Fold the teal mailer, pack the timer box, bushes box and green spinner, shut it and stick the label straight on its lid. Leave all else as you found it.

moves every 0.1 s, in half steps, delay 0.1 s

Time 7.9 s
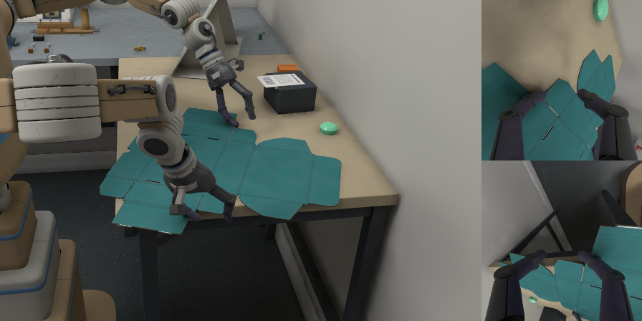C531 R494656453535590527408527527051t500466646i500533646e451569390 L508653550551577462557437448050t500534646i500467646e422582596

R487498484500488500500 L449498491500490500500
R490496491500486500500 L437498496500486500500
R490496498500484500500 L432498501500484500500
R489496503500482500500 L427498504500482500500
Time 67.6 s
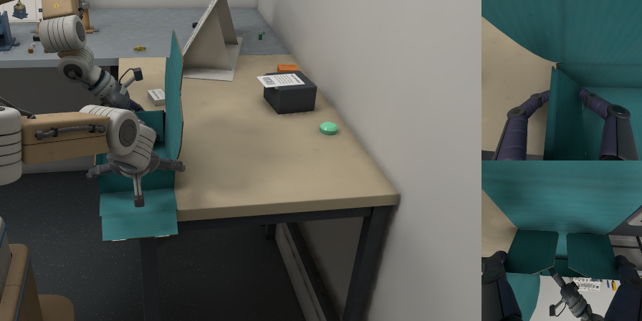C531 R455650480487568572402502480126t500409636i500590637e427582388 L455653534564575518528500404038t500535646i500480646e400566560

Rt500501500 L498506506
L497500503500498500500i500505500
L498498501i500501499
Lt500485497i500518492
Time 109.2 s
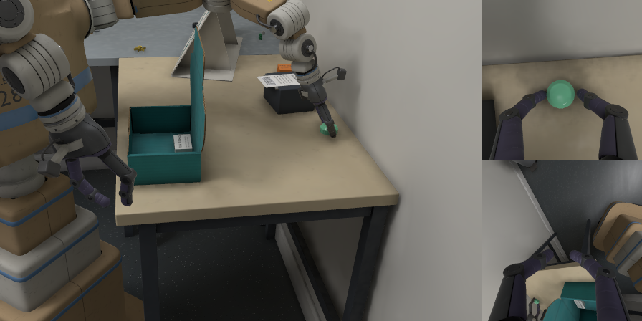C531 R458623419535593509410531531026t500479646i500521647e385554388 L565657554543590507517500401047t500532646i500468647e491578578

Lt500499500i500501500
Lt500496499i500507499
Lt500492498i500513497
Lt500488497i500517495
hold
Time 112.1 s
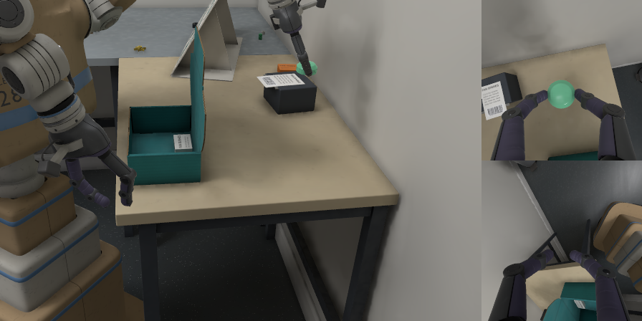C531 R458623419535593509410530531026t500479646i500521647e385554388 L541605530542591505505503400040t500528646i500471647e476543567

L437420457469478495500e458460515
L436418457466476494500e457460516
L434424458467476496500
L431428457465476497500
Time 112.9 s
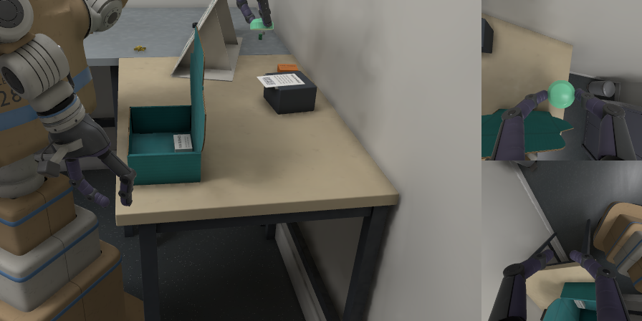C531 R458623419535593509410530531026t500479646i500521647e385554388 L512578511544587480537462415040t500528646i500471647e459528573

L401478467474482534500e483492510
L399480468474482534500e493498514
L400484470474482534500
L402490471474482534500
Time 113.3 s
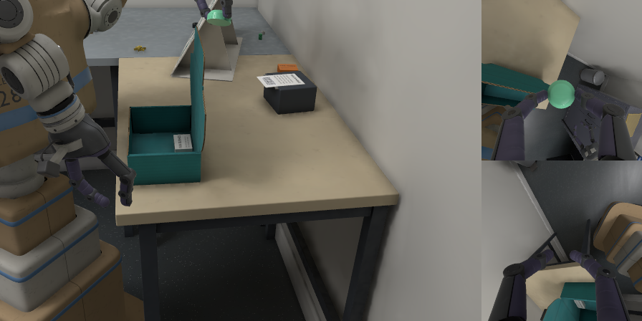C531 R458623419535593509410531531026t500479646i500521647e385554388 L491573504528591468557458430040t500528646i500471647e455526575

L411506471482482533500
L423524472493480532500
L434550472509474533500
L444570471527472534500e509496425
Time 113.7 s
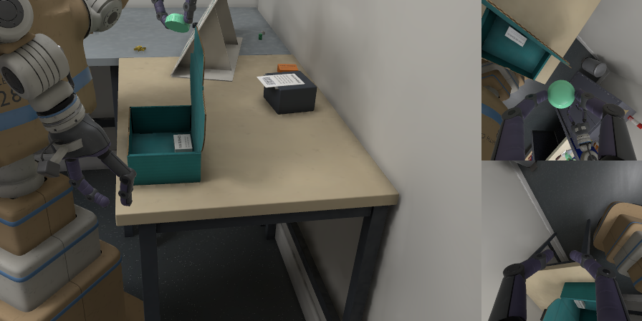C531 R458623419535593509410531531026t500479646i500521647e385554388 L474576497513592462575466443040t500528646i500471647e458528577

L454586473536470534500e505496407
L459590475536470534500e515512405
L465598481536470534500e522524406
L472594487536472529500e520530411
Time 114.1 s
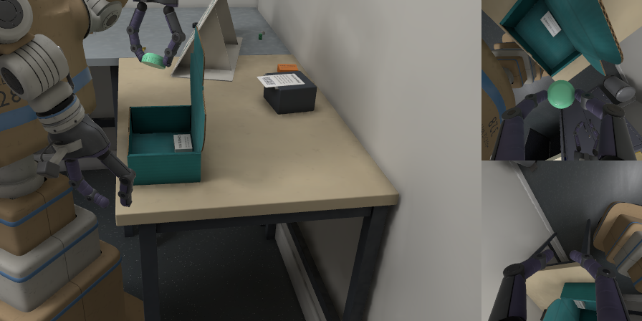C531 R458623419535593509410531531026t500479646i500521647e385554388 L464595492495599488591500458040t500528646i500471647e460529560

L482594500538466515500e513532410
L493592508542462500500e498530410
L508592521545460488500e484528410
L517586527546460480500
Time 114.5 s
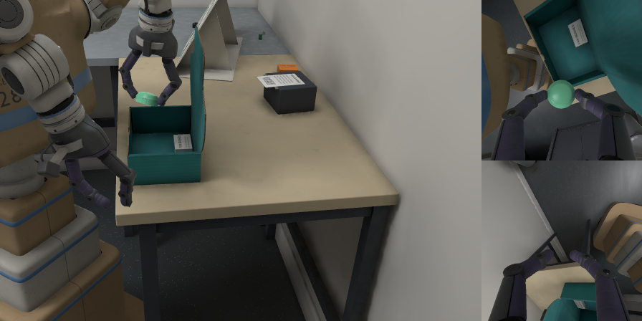C531 R458623419535593509410531531026t500479646i500521647e385554388 L461615493486598515598516485040t500528646i500471647e462535542

L520576528541464479500
L518564525534470482500e484542428
L515548522524478486500
L509536515515486491500
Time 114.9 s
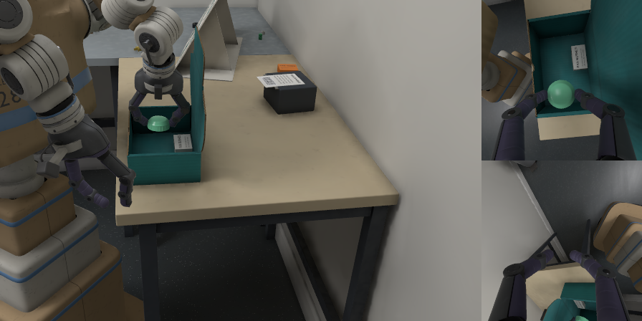C531 R458623419535593509410531531026t500479646i500521647e385554388 L465631498492592539599503512040t500528646i500471647e458542524

L502556510507492497500
L500584504
L499592503
L499580503
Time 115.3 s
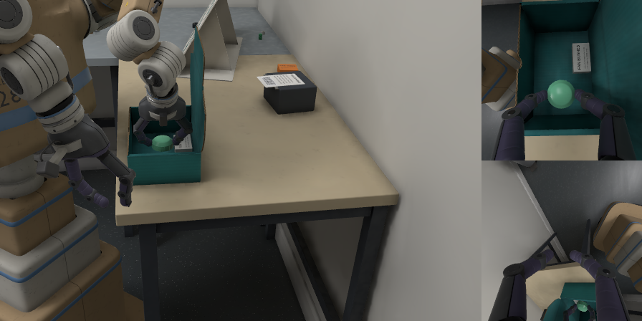C531 R458623419535593509410531531026t500479646i500521647e385554388 L466642500492590544598501517040t500528646i500471647e461551518

L499556503
L498532501
L498512501
L499502503
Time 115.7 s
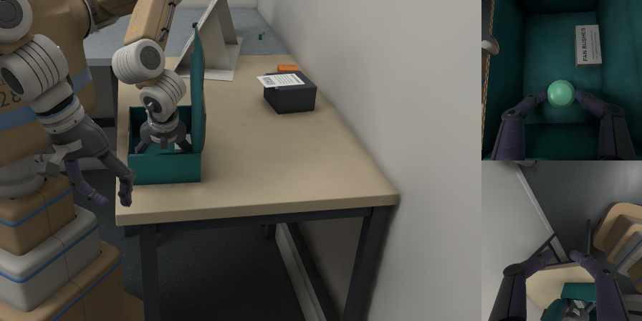C531 R458623419535593509410531531026t500479646i500521647e385554388 L466656500492590544599500517040t500528646i500471647e465560516

hold
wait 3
L500498504
L501498506
L501498506
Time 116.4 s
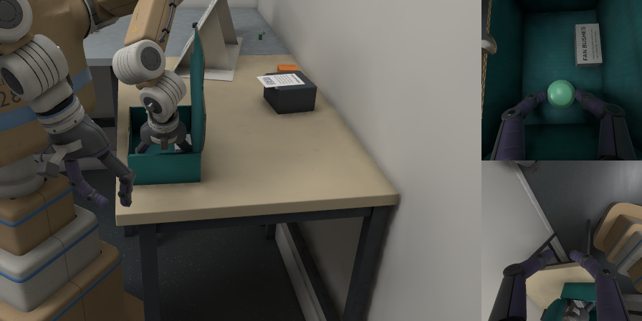C531 R458623419535593509410531531026t500479646i500521647e385554388 L466656500492590543599500517040t500528646i500471647e466560516

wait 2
Lt500491497i500516496
Lt500496499i500507499
Lt500501500i500499500
Lt500502500i500497500
Lt500504500i500495500
Lt500507500i500494500
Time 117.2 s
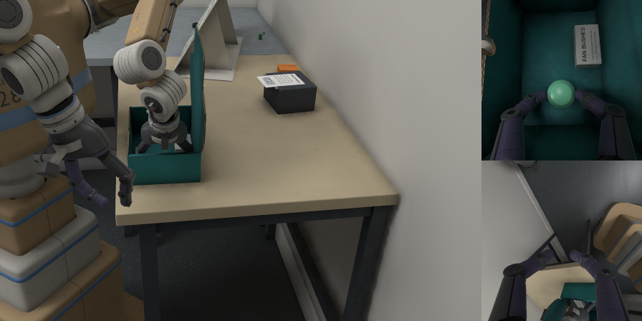C531 R458623419535593509410531531026t500479646i500521647e385554388 L466656500492590543599500517043t500529646i500470647e466560516

Li500496500
Lt500503500i500498500
hold
L497484504
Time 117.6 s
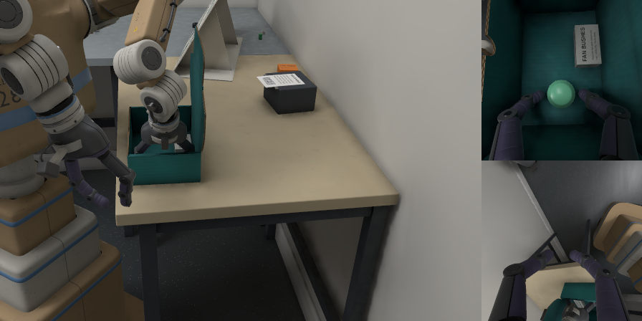C531 R458623419535593509410531531026t500479646i500521647e385554388 L466656500492590543599500517055t500536646i500464647e466560516

L495466503
L487440502
L480422500
L478422499
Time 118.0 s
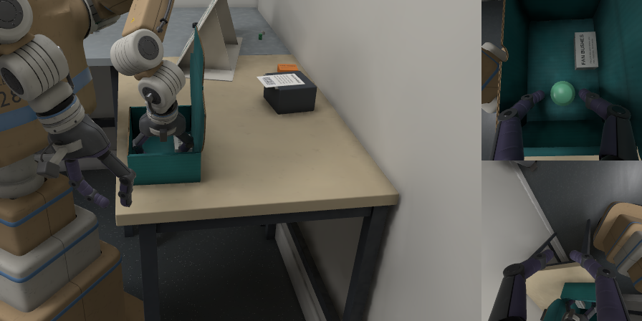C531 R458623419535593509410531531026t500479646i500521647e385554388 L465649500492590543599500517055t500536646i500464647e465556518

L478432501e464456504
L486454502e471472500
hold
L499496503500500500500
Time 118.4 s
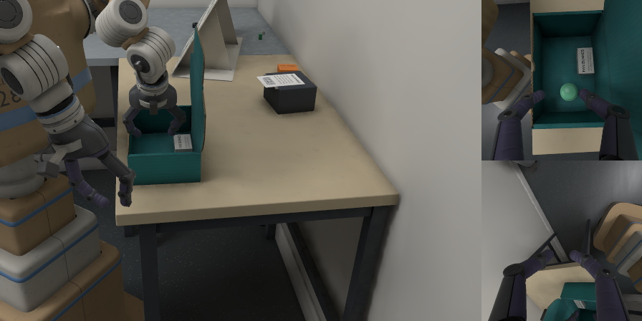C531 R458623419535593509410531531026t500479646i500521647e385554388 L461636499493590543599500517055t500536646i500464647e459547520

hold
L497498504t500503500i500497500
L498490501496504500500t500515500i500485500
L498478496491510500500t500517500i500483500
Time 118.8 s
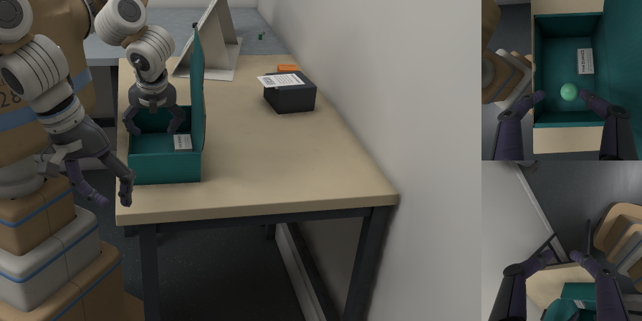C531 R458623419535593509410531531026t500479646i500521647e385554388 L461635499493590543599500517056t500537646i500464647e458547520

L499456489483520501500
L499436483477530502500
L499416478469538504500
L501402473462544505500
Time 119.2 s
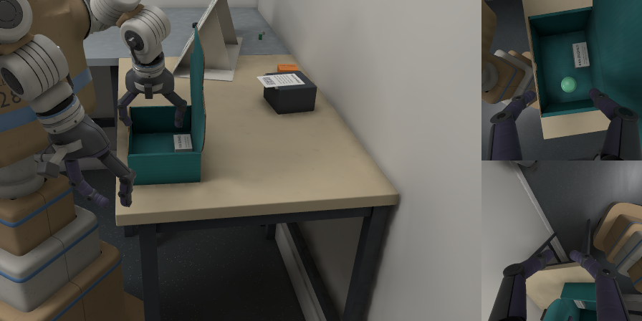C531 R458623419535593509410531531026t500479646i500521647e385554388 L462627496497594533600502503088t500553646i500448647e457540526

L503400474458548504500
L509400476458548504500
L520402482460548499500
L534406488461548492500
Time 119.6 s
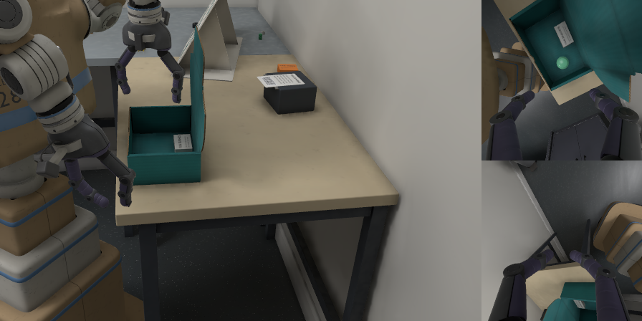C531 R458623419535593509410531531026t500479646i500521647e385554388 L463607490501600505595501469089t500553646i500447647e455529544

L550416498464546484500
L565420507466544479500e515498575
L572422512467544476500e527510571
L578422514465546477500e535520570
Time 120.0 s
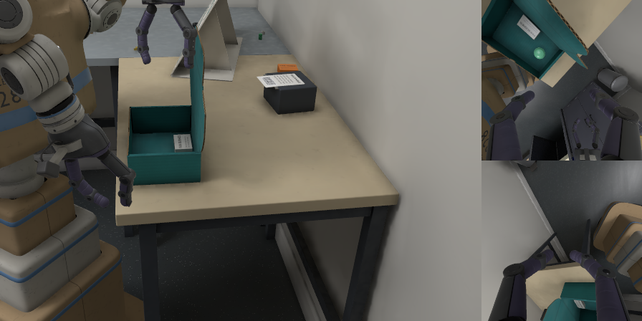C531 R458623419535593509410531531026t500479646i500521647e385554388 L473589488507597477579480442089t500553646i500447647e455526561

L578426514467544476500e531524565
L578428514466544474500
L577436519466544474500
L580448524468542475500
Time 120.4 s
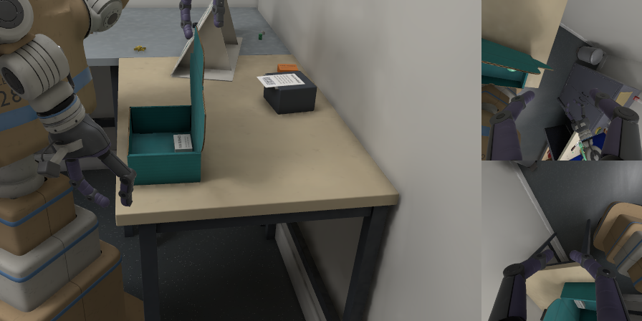C531 R458623419535593509410531531026t500479646i500521647e385554388 L490573490511586451552452429089t500553646i500447647e461530575

L580470533485520472500e518524529
L580490542503492470500e509510505
L576508548514474469500e502500495
L576522553518470467500
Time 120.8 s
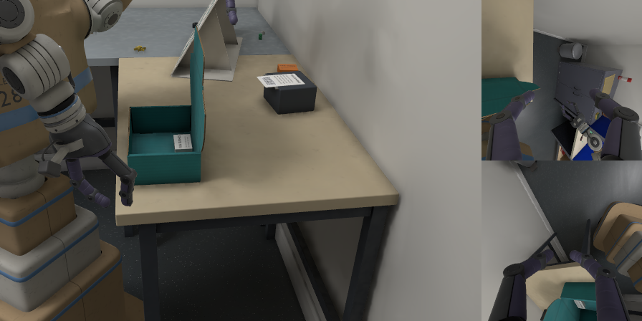C531 R458623419535593509410531531026t500479646i500521647e385554388 L505566495515577438530436429089t500553646i500447647e465535582

L578530558520470466500
L579532560520470468500e511508499
L573534561519468469500e516514501
L565536562519470469500
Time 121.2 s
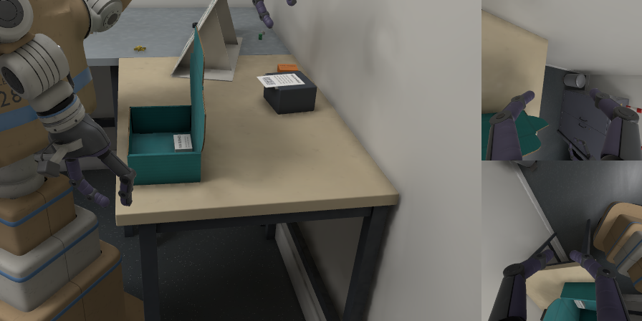C531 R458623419535593509410531531026t500479646i500521647e385554388 L525572508547577456531439427089t500553646i500447647e465536584

L555538569513474481500
L546542578506480495500
L531546585501484506500
L521550592498486510500
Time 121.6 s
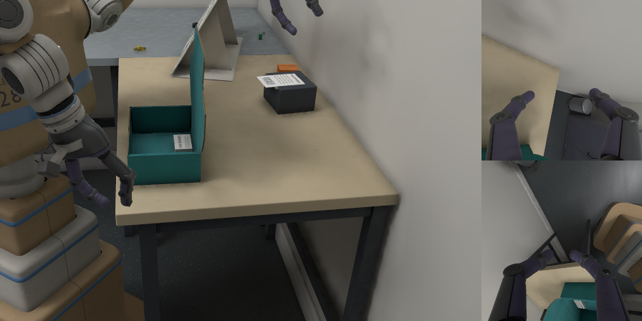C531 R458623419535593509410531531026t500479646i500521647e385554388 L537580521563573471535441427089t500553646i500447647e468540588

L516552594497486512500
L514552595498488514500
L514550591496488515500
L515550592496486515500
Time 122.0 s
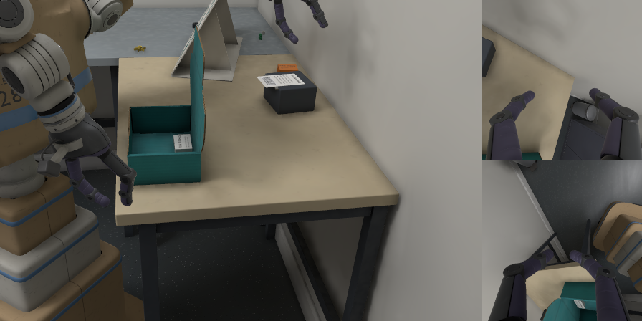C531 R458623419535593509410531531026t500479646i500521647e385554388 L543592543558578476548444433089t500553646i500447647e469549600

L515550592497486512500
L514550591497488512500
L512550592498488514500
L513550593498488514500
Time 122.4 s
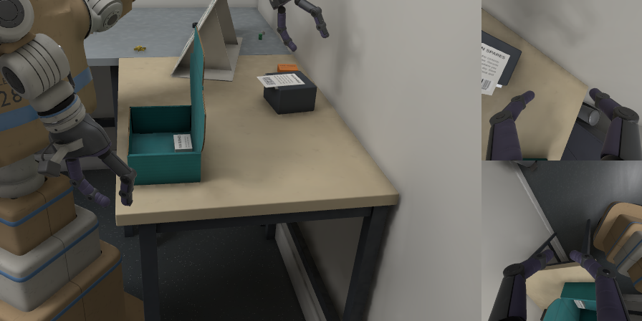C531 R458623419535593509410531531026t500479646i500521647e385554388 L546604563552583479559447439089t500553646i500447647e469559609

L515550592497486512500
L515550592497486512500
L511548594498488514500
L509544593500488513500
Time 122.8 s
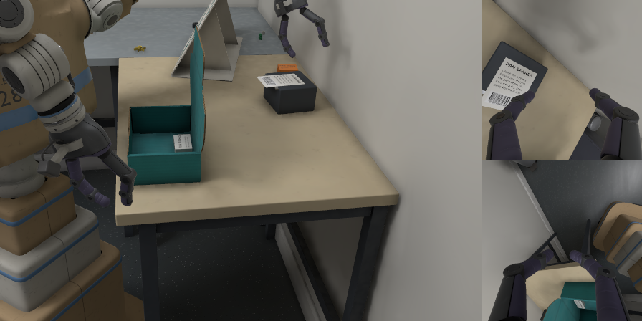C531 R458623419535593509410531531026t500479646i500521647e385554388 L550615582545587481570452447089t500553646i500447647e469565613

L503540596511484510500
L497536597526480508500
L492528595538478506500
L490524595543478506500
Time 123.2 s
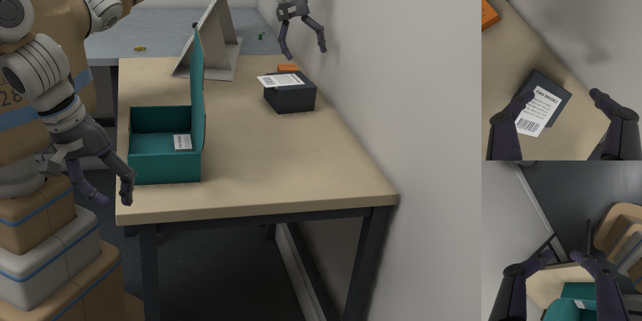C531 R458623419535593509410531531026t500479646i500521647e385554388 L551625603539592491579462452089t500553646i500447647e471567612

L487524599544478508500
L487526599544478508500e522520481
L487524599545478505500e525530484
L485526600545478505500e526528481
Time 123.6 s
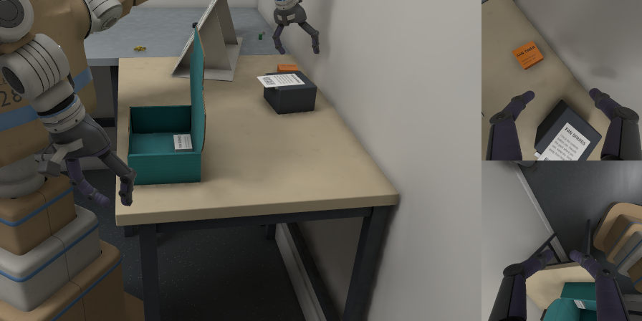C531 R458623419535593509410531531026t500479646i500521647e385554388 L549631625532592524588481456089t500553646i500447647e474568609

L487522590540480505500e526528476
L490518578536484505500e528528471
L493512556528488502500e524524475
L495506536519492502500e517522479
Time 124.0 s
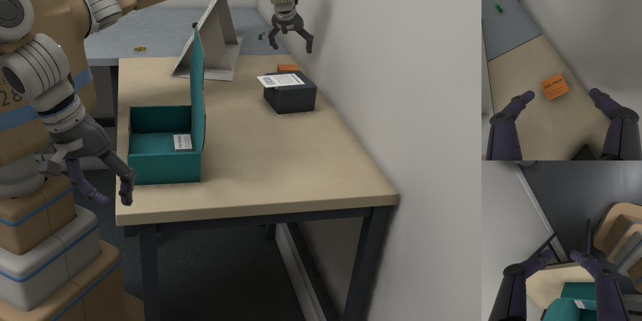C531 R458623419535593509410531531026t500479646i500521647e385554388 L546637645522582552594496466089t500553646i500447647e478574606

L495502518e511512486
L495500504504498500500
hold
hold
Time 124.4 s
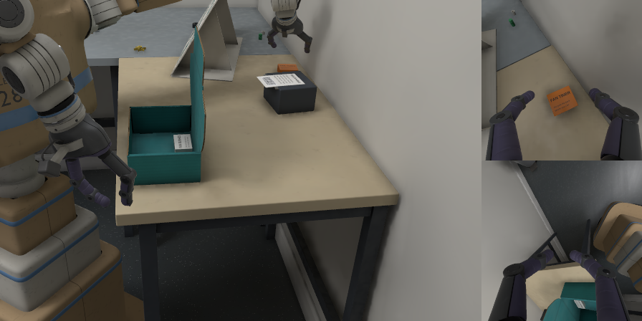C531 R458623419535593509410531531026t500479646i500521647e385554388 L545638651519578560595500469089t500553646i500447647e480577604

hold
hold
L495494498
L494494496
hold
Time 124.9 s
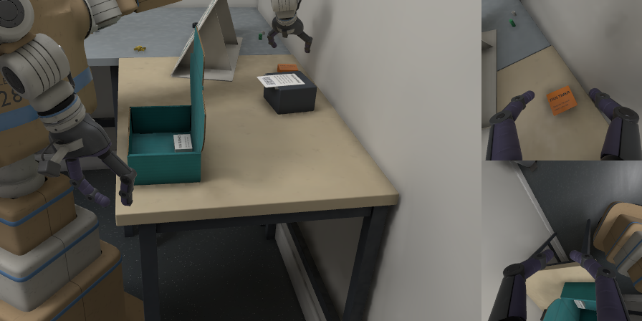C531 R458623419535593509410531531026t500479646i500521647e385554388 L546638650519578560595500469089t500553646i500447647e480577603

L494496496
hold
hold
L496528497496492500500t500494500i500504500
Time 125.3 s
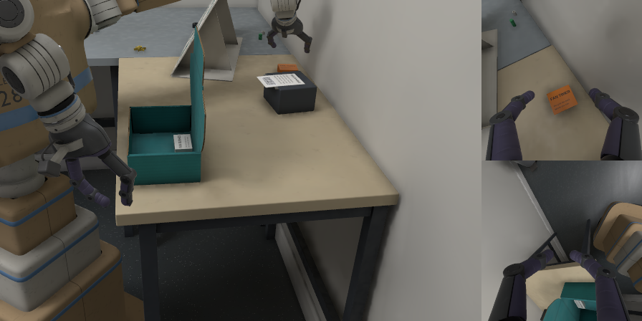C531 R458623419535593509410531531026t500479646i500521647e385554388 L545638650519578560595500470089t500553646i500447647e480577604

L498558496494484501500
L497574499495486503500i500504500
L496570497i500504500
L493552499
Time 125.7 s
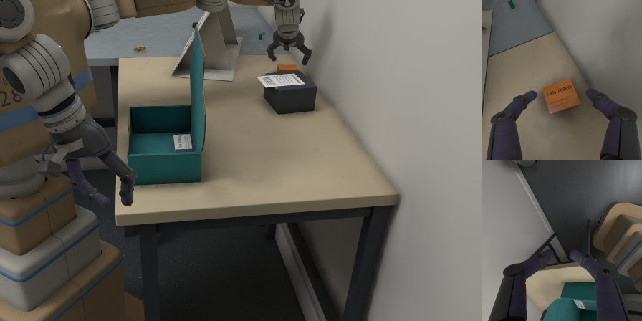C531 R458623419535593509410531531026t500479646i500521647e385554388 L546648649514579559597500477081t500548646i500451647e485583596

L493528499t500499500i500503500
L495510498i500505500
Li500501500
L495496498t500497500i500506500
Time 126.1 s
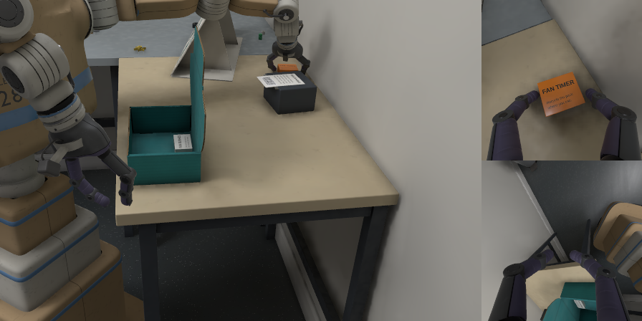C531 R458623419535593509410531531026t500479646i500521647e385554388 L545657649513580559597501477075t500547646i500455647e486588595

Lt500499500i500499500
hold
Lt500501500
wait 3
Lt500495500i500505500
hold
Lt500495500
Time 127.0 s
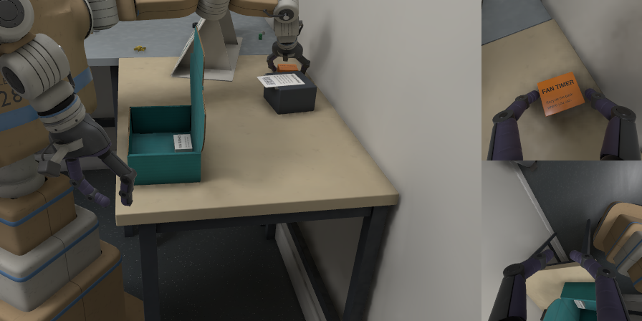C531 R458623419535593509410531531026t500479646i500521647e385554388 L545657649513580559597500477073t500545646i500456647e486588596

Lt500495500i500505500
Lt500495500i500505500
Lt500495500i500505500
Lt500498500i500503500
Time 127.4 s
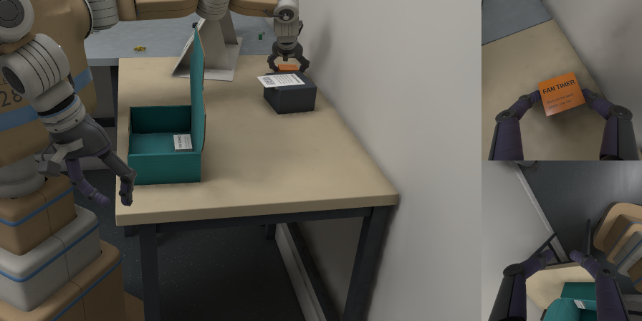C531 R458623419535593509410531531026t500479646i500521647e385554388 L545657649513580559597500477061t500539646i500461647e486588596

Lt500494499i500510499
Lt500490498i500516497
Lt500489498i500518497
Lt500488498i500519496
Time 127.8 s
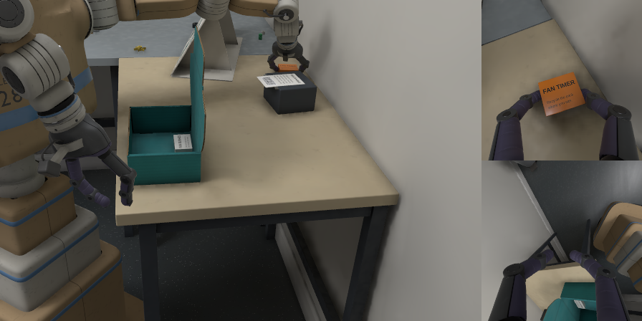C531 R458623419535593509410531531026t500479646i500521647e385554388 L545657649513580559597500477058t500537646i500463647e486588596

Lt500488498
L493486499
L493472499
L493448499
L495422498
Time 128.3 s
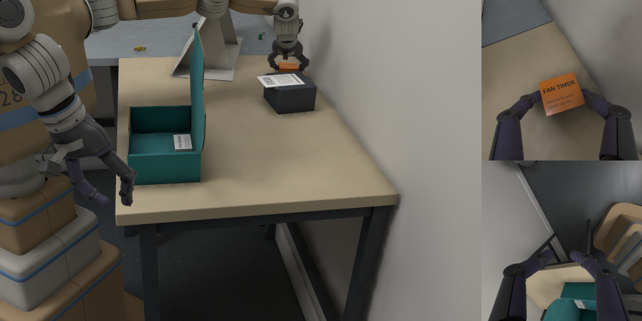C531 R458623419535593509410531531026t500479646i500521647e385554388 L545655650513580559597500477057t500537646i500463647e485587596

L495410498
L494414496
L492438497
L493470499
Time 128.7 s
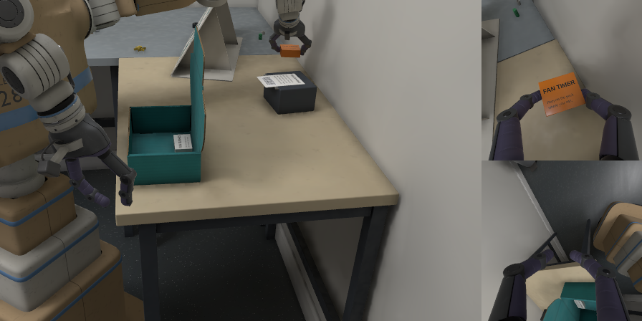C531 R458623419535593509410531531026t500479646i500521647e385554388 L545639649514580558597500477057t500537646i500463647e485579594

hold
L495496498
hold
L493496490500504500500
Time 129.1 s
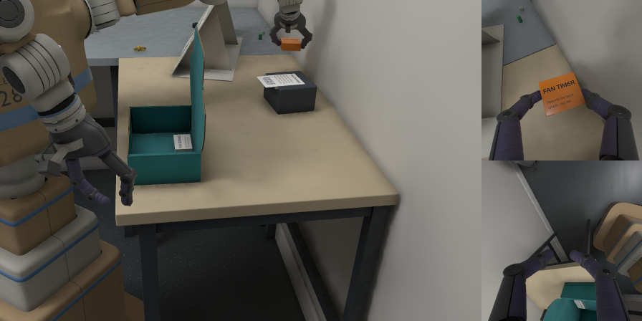C531 R458623419535593509410530531026t500479646i500521647e385554388 L545635650513580558597500477057t500537646i500463647e486578593

L492492477496514500500
L492484460490528498500
L493476437485544496500e439480586
L491474420481554498500e437484574
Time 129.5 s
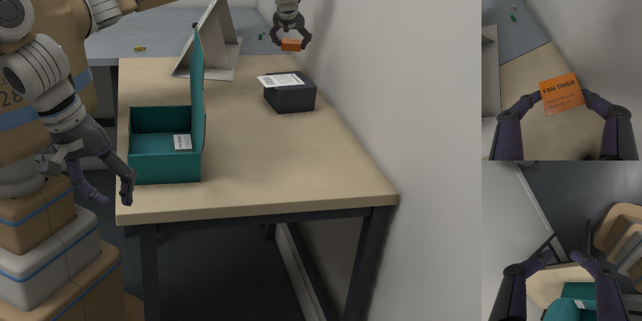C531 R458623419535593509410530531026t500479646i500521647e385554388 L545634645519582554595499467057t500537646i500463647e480574603

L490476408479562499500e444490560
L491476400478566499500e453498546
L492476398478568499500e465508534
L494480399480558500500e480508518
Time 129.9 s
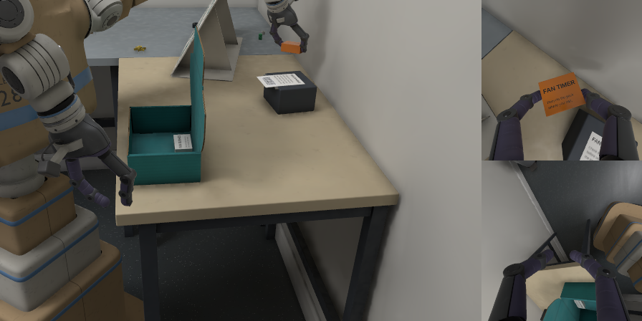C531 R458623419535593509410530531026t500479646i500521647e385554388 L545630626539587530572491432057t500537646i500463647e467572618

L494486394485542501500e498500501
L496488389488530499500e514492487
L495492387489526501500e518496483
L495492387489526501500
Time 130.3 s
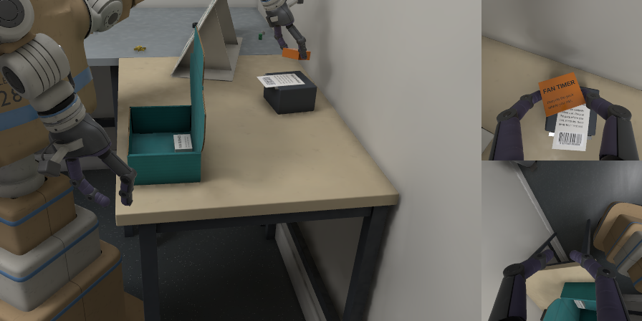C531 R458623419535593509410530531026t500479646i500521647e385554388 L545627604546589506547482414057t500537646i500463647e465573619

L495494385489528501500
L495494385489528501500
L495494385489526501500
L496494383489526501500
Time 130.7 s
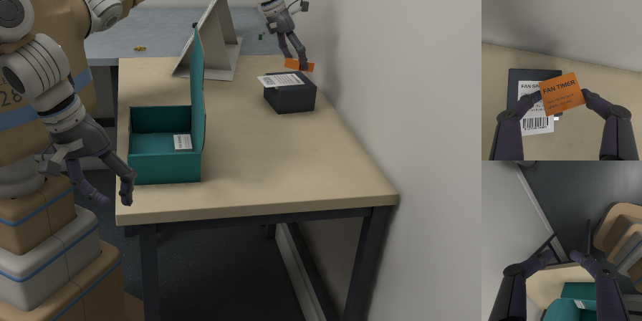C531 R458623419535593508410531531026t500479646i500521647e385554388 L544626580546588492530476408057t500537646i500463647e469571615

L496494383491528500500
L496494385491528500500
L497494386489526501500e526476452
L496494385489526501500
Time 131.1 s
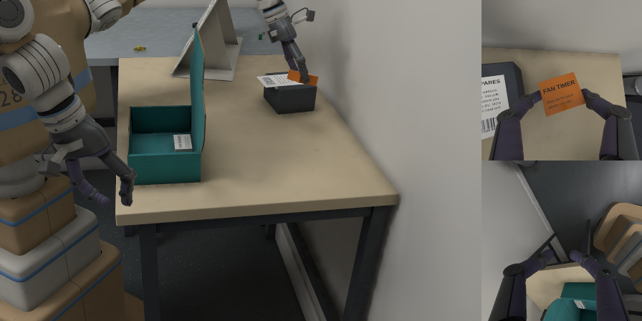C531 R458623419535593508410531531026t500479646i500521647e385554388 L544625557544587479513471405057t500537646i500463647e474567607

L496494385489526501500
L497494386491526500500
L497496395491524500500
L496496407491522500500
